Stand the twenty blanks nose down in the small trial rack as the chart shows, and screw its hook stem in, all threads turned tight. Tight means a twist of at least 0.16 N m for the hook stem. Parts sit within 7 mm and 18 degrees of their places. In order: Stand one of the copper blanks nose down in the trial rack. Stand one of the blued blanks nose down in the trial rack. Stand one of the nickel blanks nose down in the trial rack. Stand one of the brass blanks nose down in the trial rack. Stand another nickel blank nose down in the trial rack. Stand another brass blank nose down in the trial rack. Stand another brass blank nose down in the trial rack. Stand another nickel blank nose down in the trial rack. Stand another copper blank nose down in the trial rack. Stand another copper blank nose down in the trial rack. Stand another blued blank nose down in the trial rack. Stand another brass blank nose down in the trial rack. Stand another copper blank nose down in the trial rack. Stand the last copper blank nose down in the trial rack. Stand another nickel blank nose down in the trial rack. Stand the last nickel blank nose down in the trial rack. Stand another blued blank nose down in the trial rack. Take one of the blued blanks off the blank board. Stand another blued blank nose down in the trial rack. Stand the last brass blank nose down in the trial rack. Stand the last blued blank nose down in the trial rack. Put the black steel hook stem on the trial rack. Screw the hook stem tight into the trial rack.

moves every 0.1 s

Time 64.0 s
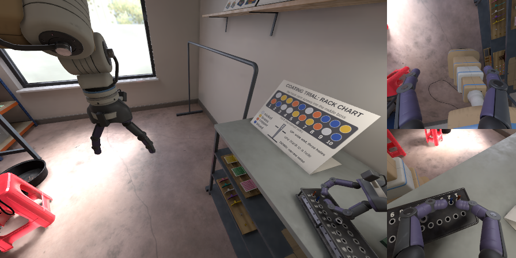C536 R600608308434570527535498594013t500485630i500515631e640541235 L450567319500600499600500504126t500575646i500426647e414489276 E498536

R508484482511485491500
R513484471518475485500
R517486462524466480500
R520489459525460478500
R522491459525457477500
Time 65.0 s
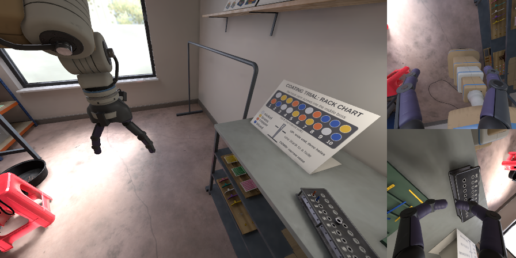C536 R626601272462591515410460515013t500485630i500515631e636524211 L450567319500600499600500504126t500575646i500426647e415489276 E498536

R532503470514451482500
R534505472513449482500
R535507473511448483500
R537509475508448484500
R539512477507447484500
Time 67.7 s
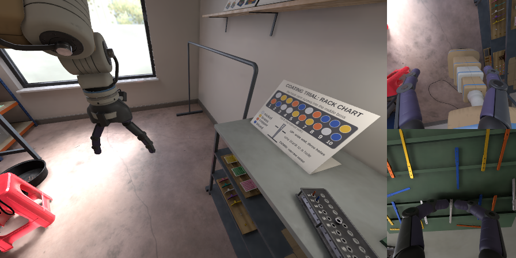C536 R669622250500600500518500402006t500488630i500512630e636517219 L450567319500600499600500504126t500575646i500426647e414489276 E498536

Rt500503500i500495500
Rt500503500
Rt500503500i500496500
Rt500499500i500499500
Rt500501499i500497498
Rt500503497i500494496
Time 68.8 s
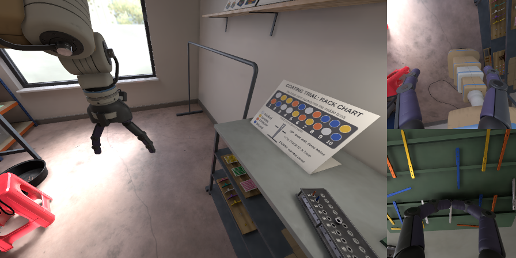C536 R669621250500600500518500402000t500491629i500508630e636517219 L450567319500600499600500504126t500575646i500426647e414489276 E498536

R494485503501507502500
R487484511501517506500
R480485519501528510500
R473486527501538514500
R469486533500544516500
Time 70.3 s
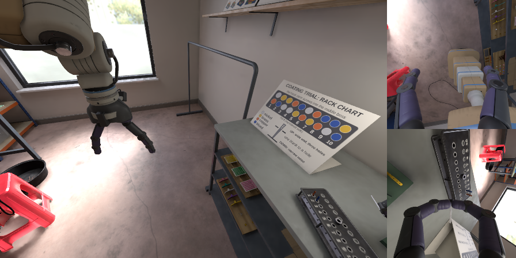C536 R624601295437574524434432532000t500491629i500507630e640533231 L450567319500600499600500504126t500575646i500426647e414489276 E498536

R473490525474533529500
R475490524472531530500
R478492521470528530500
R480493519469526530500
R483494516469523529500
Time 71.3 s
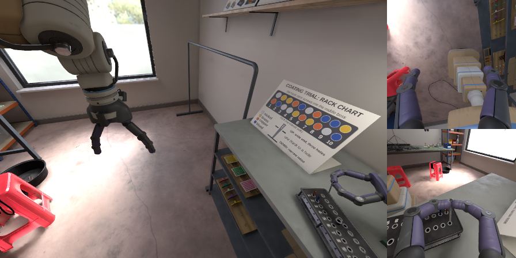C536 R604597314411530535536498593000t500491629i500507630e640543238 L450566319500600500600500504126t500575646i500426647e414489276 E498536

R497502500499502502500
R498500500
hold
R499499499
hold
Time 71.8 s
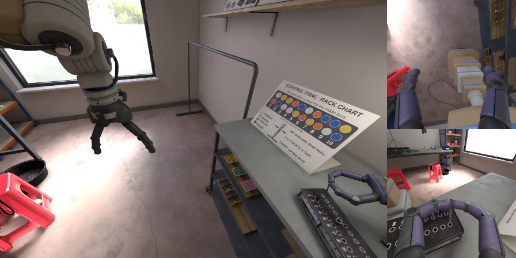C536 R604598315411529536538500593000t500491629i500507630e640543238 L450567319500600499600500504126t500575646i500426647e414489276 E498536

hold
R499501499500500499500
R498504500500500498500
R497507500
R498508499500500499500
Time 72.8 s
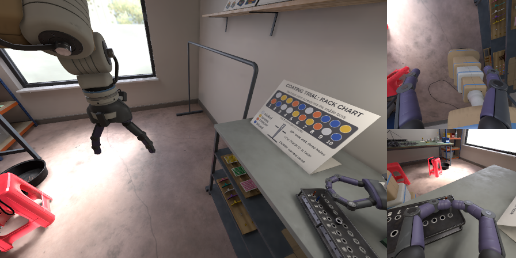C536 R606606314414537535538500593000t500491629i500507630e640545240 L450567319500600499600500504126t500575646i500426647e414489276 E498536

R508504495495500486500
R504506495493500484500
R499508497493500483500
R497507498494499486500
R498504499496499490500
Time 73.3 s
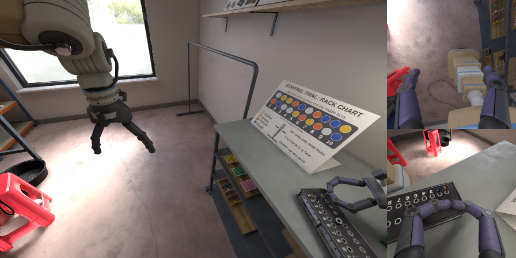C536 R608610313427561530538500593000t500491629i500507630e640542240 L450567319500600499600500504126t500575646i500426647e414489276 E498536

R498502499497500494500
hold
hold
hold
Rt500502499i500496498
Rt500500499i500499500
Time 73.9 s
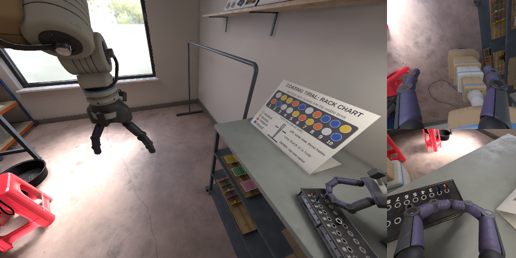C536 R608611313429564529538500593000t500491630i500507630e640542241 L450567319500600499600500504126t500575646i500426647e414489275 E498536

Rt500498500i500502500
Rt500495500i500505500
Rt500495500i500507500
Rt500496500
hold
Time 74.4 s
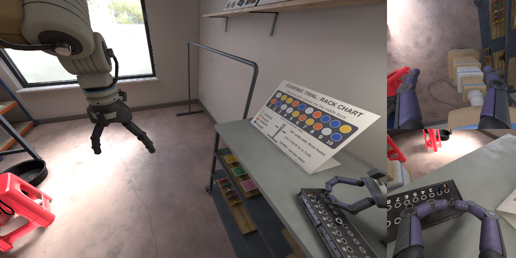C536 R608611313429564529538500593011t500485629i500513630e640542241 L450567319500600499600500504126t500575646i500426647e414489276 E498536

hold
R499497499i500501500
R500494499
R502489494501498497500
R504485487503495493500
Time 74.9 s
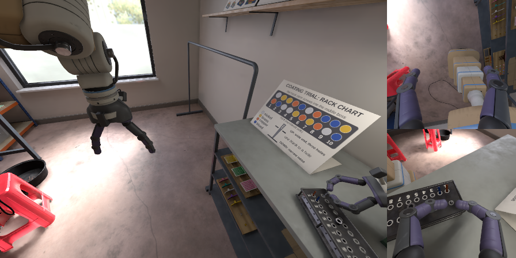C536 R608609312430565529537499593013t500484630i500515630e640542240 L450567319500600499600500504126t500575646i500426647e414489275 E498536

R507483477505491488500
R512483466506485481500
R518487461507480476500
R524492459507476472500
R529498462505473471500
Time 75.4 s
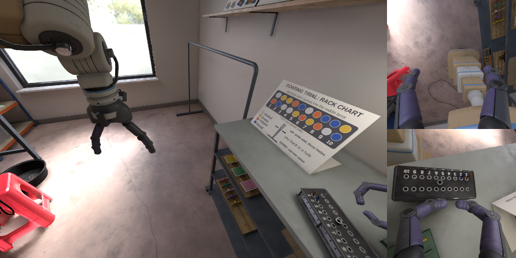C536 R618603295450584521505479598013t500484630i500515630e640536228 L450567319500600499600500504126t500575646i500426647e414489276 E498536

R533503467502471472500e499485495
R538509473500470473500e498482504
R541515479498470475500e499486507
R541519484497472477500e499490512
R536520490496477481500e500495513
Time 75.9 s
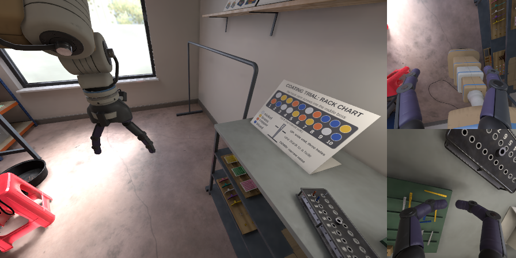C536 R639609282486599505447488584013t500484630i500515630e639528228 L450567319500600499600500504126t500575646i500426647e414489276 E498536

R528518494496483486500e500498513
R515513496498491492500e500500509
R507507498499495495500e500500505
R502502499e500499504
hold
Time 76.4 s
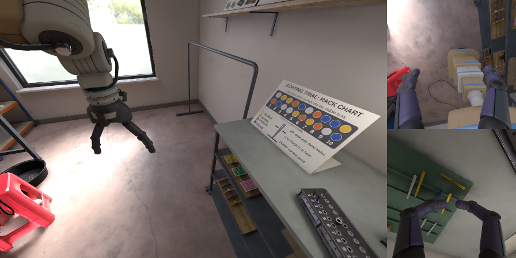C536 R648616281500600500432500573013t500484630i500515630e639527232 L450566319500600500600500504126t500575646i500426647e414489276 E498536

hold
hold
hold
R499502498500498500500
R499505497500496500500
R499509497500496500500
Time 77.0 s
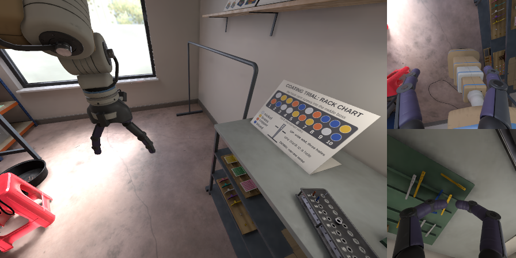C536 R648618281500600500430500572013t500484630i500515630e639527232 L450567319500600499600500504126t500575646i500426647e414489276 E498536

R499510497500496500500
R499509498
R499505499
R499502499
hold
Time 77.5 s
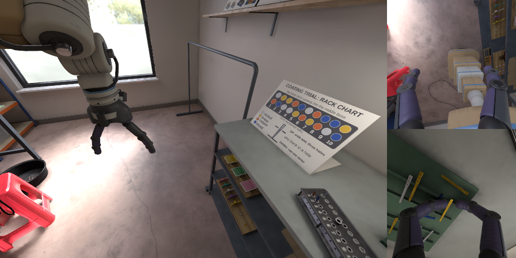C536 R648622280500600500428500569013t500485629i500515630e640529233 L450567319500600499600500504126t500575646i500426647e414489276 E498536

Rt500500501
hold
Rt500505501i500495500
hold
Ri500495500
Rt500503500i500494499
R499499499t500503500i500494499
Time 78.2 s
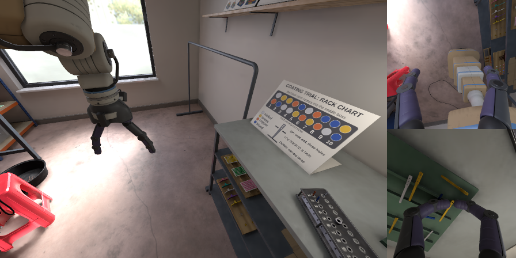C536 R648622280500600500428500569005t500490630i500512632e640529233 L450567319500600499600500504126t500575646i500426647e415489276 E498536

Ri500494499
Rt500503501i500494499
Rt500501501i500494499
Rt500500499i500495497
Rt500501498i500492494
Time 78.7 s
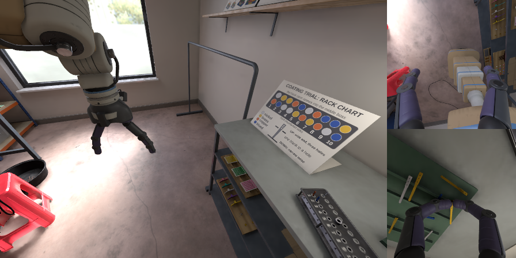C536 R648622280500600500428500569001t500492630i500509633e640529233 L450567319500600499600500504126t500575646i500426647e415489276 E498536

Rt500503497i500490493
R501497499i500491494
R501493499t500504498i500490494
R499488500501501501500i500491495
R494484501502503503500t500504498i500494497
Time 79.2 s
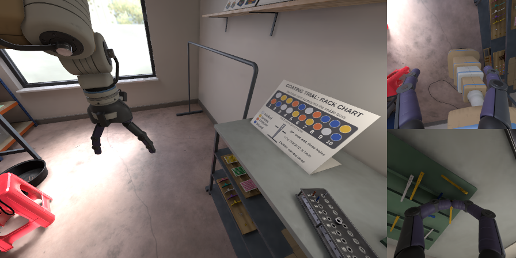C536 R648620281499600500428499569000t500492630i500507630e639528232 L450567319500600499600500504126t500575646i500426647e414489276 E498536

R487479507503508508500t500503498i500497498e499494498
R480476513504514514500t500502498i500498499e499495500
R472476518504519521500t500503498e499495503
R466474523504523526500i500497499e500500503
R464475524503524529500t500504497
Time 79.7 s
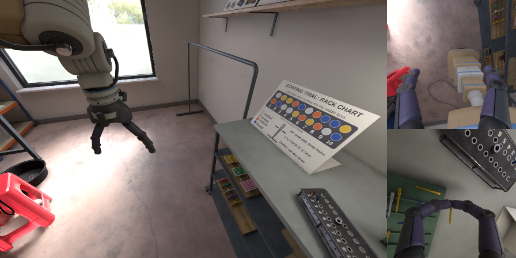C536 R635608289473596510453477585000t500492630i500507630e639524232 L450567319500600500600500504126t500575646i500426647e414489276 E498536

R463476525501524531500i500496498
R464479524499522531500t500505496i500495498
R465482523497521532500i500494498
R468485520495520533500
R471488518493518534500t500506496i500495498
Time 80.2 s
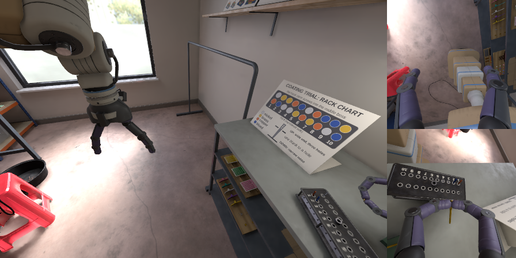C536 R616598302432569527508471595000t500492630i500506630e640532233 L450567319500600499600500504126t500575646i500426647e414489276 E498536

R476493516492515534500
R479498514492513532500
R483503510493510527500
R486506506494507521500
R491506503497504512500
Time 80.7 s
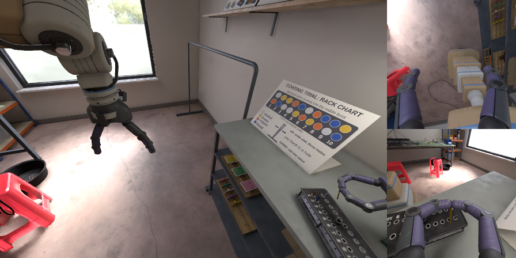C536 R606597309412533535536498593000t500492630i500506630e640540234 L450566319500600499600500504126t500575646i500426647e414489276 E498536

R494505501
R497502500500501501500t500505495i500497500
R498501499500501501500t500503497i500499501
hold
Rt500502498
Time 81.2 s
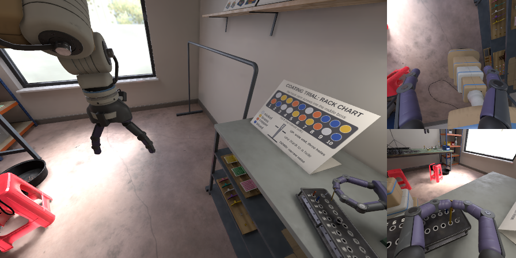C536 R604599310411529536538500593000t500492630i500507631e640542235 L450566319500600499600500504126t500575646i500426647e414489276 E498536

Ri500499500
hold
hold
R497501501501500502500
R496503501502500504500
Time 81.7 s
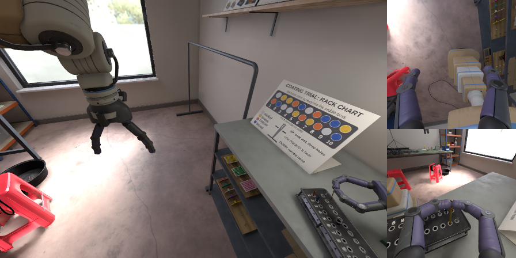C536 R604599310411528537538500592000t500492630i500507631e640543236 L450566319500600500600500504126t500575646i500426647e414489276 E498536

R496505501502500504500
R497506500502500503500t500504497i500498499
R498506498
R499506498500500500500
R502505498498500496500t500503498
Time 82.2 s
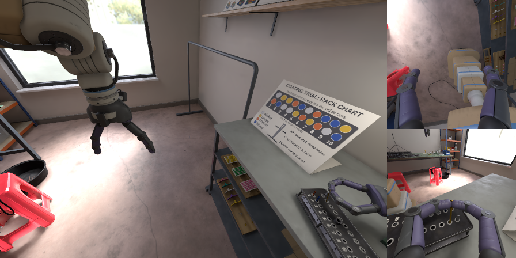C536 R604603311410523537538500593000t500492630i500507630e639547240 L450566319500600499600500504126t500575646i500426647e414489276 E498536

R506505497497500492500
R507503495496500489500
R507503494495500487500t500504497i500497500
R506503495494500485500t500505496i500496499
R502505497492500482500t500503499i500493496
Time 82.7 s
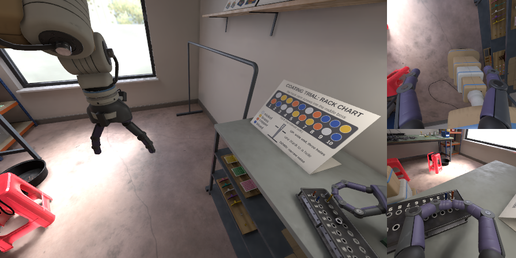C536 R608607309417543535539499592000t500494628i500507631e640542236 L450566319500600499600500504126t500575646i500426647e414489276 E498536

R498507498491499481500t500503499i500492495
R497506498493499483500i500492495
R498504498495499488500t500504498i500492495
R499501499497500494500
R498500500498500497500
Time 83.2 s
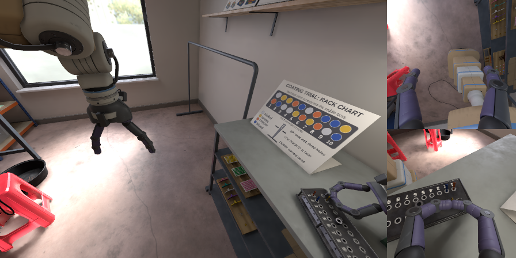C536 R608611309430565529538499593000t500494629i500506630e640541236 L450567319500600499600500504126t500575646i500426647e414489276 E498536

hold
Rt500501500i500496498
Rt500499500i500498498
R499498499
Ri500498498
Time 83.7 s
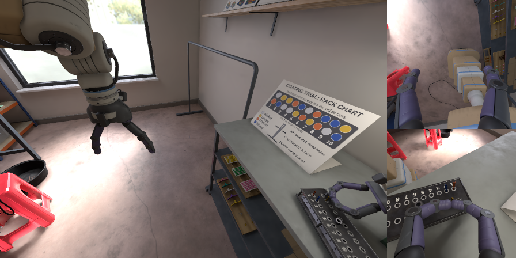C536 R608611309431566528538500593000t500492629i500506630e640541237 L450566319500600499600500504126t500575646i500426647e414489276 E498536

R499497499
R500494498t500498500i500502499
R501491495t500494501i500507500
R503488489501498498500t500492501i500509500
R505485480501496496500i500507501
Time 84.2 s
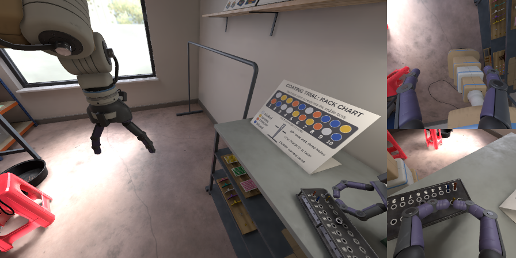C536 R609608307431567528537499593008t500487630i500511630e640540234 L450567319500600499600500504126t500575646i500426647e414489275 E498536

R509485468501495494500
R512486457501493491500t500500501
R516488449502491489500t500501500e496484468
R519489446501489489500e495481471
R522492445501489489500e492475473
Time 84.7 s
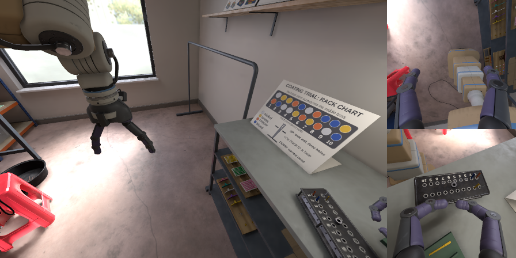C536 R617602284440577522523491597013t500485630i500515631e639533218 L450566319500600499600500504126t500575646i500426647e414489276 E498536

R525494445500488488500e489465477
R527496446500487488500e488465484
R530498448500487488500
R533500449499487489500
R535503450498487489500
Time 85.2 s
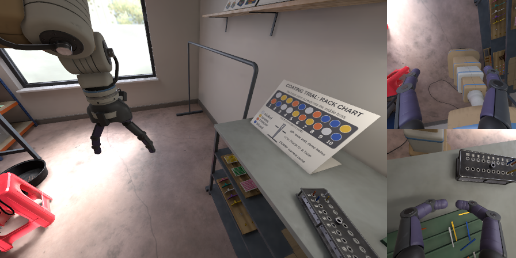C536 R633601256454588511499487599013t500485630i500515631e633517208 L450566319500600499600500504126t500575646i500426647e415489276 E498536

R536506454499487489500
R539508455498487489500
R541510457497487490500
R542513459497487490500
R542515462497487491500
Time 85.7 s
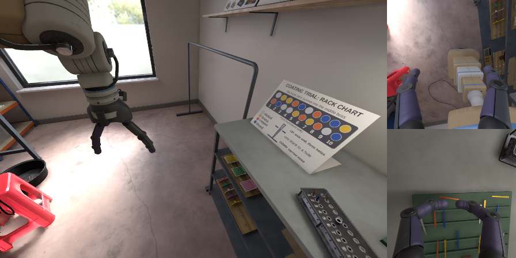C536 R655606233469595500474492596013t500485630i500515631e632512211 L450566319500600499600500504126t500575646i500426647e414489276 E498536

R541515466497488491500
R536515472497490492500
R528513479498492494500
R517510488499495496500
R508507493499498497500
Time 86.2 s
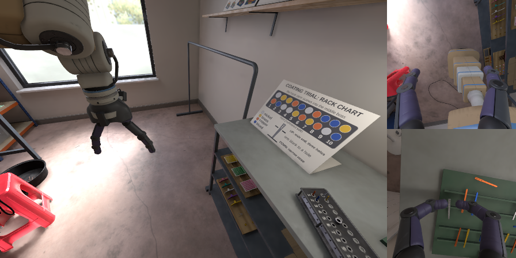C536 R672614220479597492458498591013t500485630i500515631e635517218 L449566319500600499600500504126t500575646i500426647e414489276 E498536

R502503497
hold
R500499499
R500499499
hold
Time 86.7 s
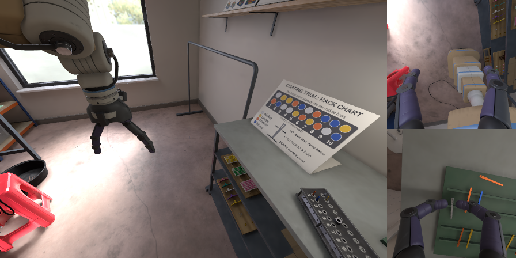C536 R673615220481598492458499591013t500485630i500515631e636518218 L449566319500600499600500504126t500575646i500426647e414489276 E498536

hold
R499502500500500499500
R499505501
R500508502500500499500
R500509502
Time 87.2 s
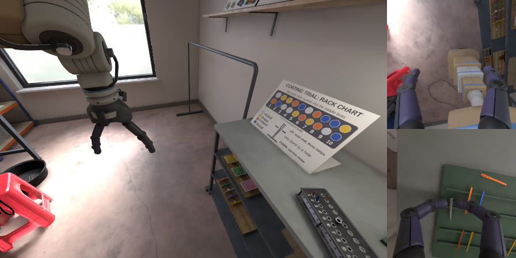C536 R673618221482598491458500591013t500485630i500515631e636520218 L449566319500600499600500504126t500575646i500426647e414489276 E498536

R499508500
R499505499
hold
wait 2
Rt500505500i500495500
hold
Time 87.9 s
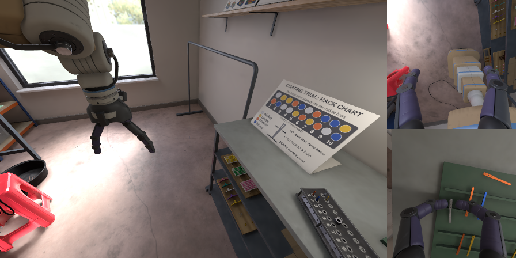C536 R673621221482598491458500591011t500486630i500514631e637521218 L449566319500600499600500504126t500575646i500426647e414489276 E498536

Ri500495500
Rt500503500i500495500
Rt500503500i500495500
Rt500503500i500495500
R499498499t500499500i500499500
